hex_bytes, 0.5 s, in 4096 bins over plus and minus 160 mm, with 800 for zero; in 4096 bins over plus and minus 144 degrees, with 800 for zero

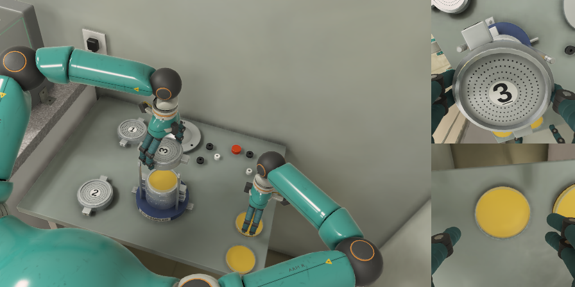R 225 934 571, 0 100 0, -28 0 -96, 96, tips 0 -57 146, 12 56 147, -12 56 147. L -48 765 644, 0 100 1, 65 0 76, 96, tips 0 57 146, 12 -56 147, -12 -56 147. Base. Camera 999, 9 74 67, 99 -12 0

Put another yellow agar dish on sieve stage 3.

81B7FD8298008008003BE8008008008008008008008008007F28038588008017FC5A9800800800800800800800800800800800800
